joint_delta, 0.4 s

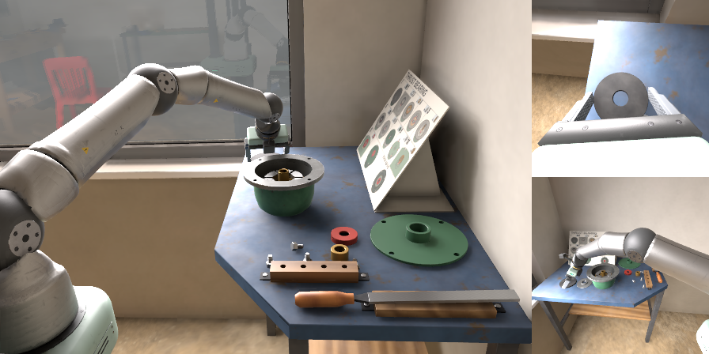R joints 18 68 -24 51 61 46 110, 785 -307 56, 57 10 -82, 17 -98 1, 99. Torso joints 518. Camera -461 -428 553, 91 9 -41, 8 -100 -5

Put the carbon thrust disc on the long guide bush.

R500365481657509525429490
